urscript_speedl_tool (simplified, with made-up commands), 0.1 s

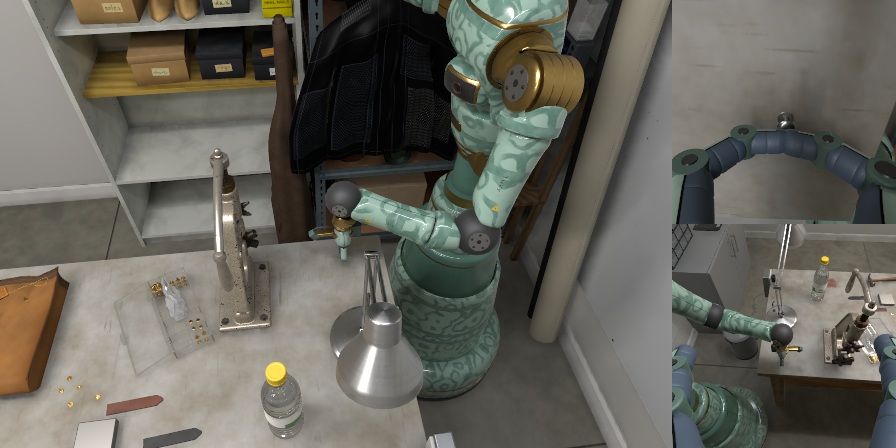R -38 270 848, 17 50 -85, -97 -5 -22, 83, tips 0 -50 96, 0 49 97. L 16 819 614, 0 100 0, -11 0 99, 0, tips 0 4 84, 0 -2 85. Camera 832, 0 76 65, 100 -1 0

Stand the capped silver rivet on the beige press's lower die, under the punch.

right: speedl(in_tool([0.000, 0.000, 0.000, 0.00, 0.00, 0.00]), a=5)
right: rq_move(0)
right: set_thumb([0.000, 0.000, 0.000])
right: set_index([0.000, 0.000, 0.000])
left: speedl(in_tool([0.000, 0.000, 0.000, 0.12, 0.53, -0.18]), a=5)
left: rq_move(254)
left: set_thumb([0.000, 0.004, 0.010])
left: set_index([0.000, -0.007, 0.013])
